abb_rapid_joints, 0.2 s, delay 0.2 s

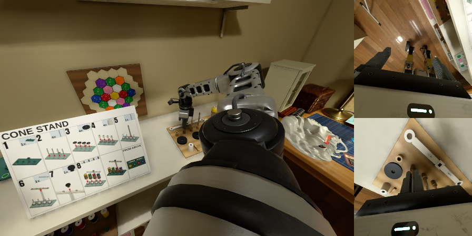R joints 72 94 -100 75 -81 64 -34, 278 -635 65, 0 0 -100, 21 -98 0, 7. L joints 134 42 -116 122 120 -80 69, 339 149 309, 0 0 -100, 0 -100 0, 110. Torso joints 469. Base. Head -66 35. Camera 76 -80 538, 33 -74 -58, -91 -41 0
T_ROB_R: MoveAbsJ [71.6,94.3,-99.8,74.9,-80.7,63.6,-34.0], vmax, fine, tool0;
T_ROB_R: g_MoveTo 7.1;
T_ROB_L: MoveAbsJ [134.4,42.5,-115.9,121.9,120.4,-79.8,69.1], vmax, fine, tool0;
T_ROB_L: g_MoveTo 110.0;
Set_torso [468.8];
Set_base [0.0,0.0,0.0];
Set_head [-65.8,35.5];

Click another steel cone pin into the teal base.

T_ROB_R: MoveAbsJ [73.7,100.1,-93.7,80.9,-83.8,71.1,-31.3], vmax, fine, tool0;
T_ROB_R: g_MoveTo 0.4;
Set_base [0.1,0.1,0.0];
Set_head [-65.7,35.5];
